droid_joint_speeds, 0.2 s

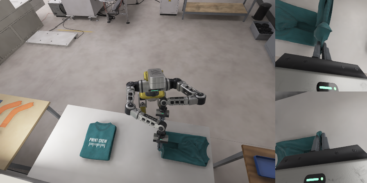R joints 107 6 -102 66 -103 78 75, 615 -22 215, 53 -12 -84, -22 -98 0, 7. L joints 112 27 -94 125 -103 82 88, 400 27 214, 53 -11 -84, -22 -98 0, 7. Torso joints 359. Base. Camera 898 -140 1391, -59 -2 -81, 5 100 -6

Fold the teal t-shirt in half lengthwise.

[0.04, 0.23, -0.04, 0.25, -0.05, 0.05, 0.16, 0.94, -0.03, -0.13, 0.03, -0.08, -0.03, -0.05, -0.07, 0.94, 0.000, -0.001, 0.000, 0.16]
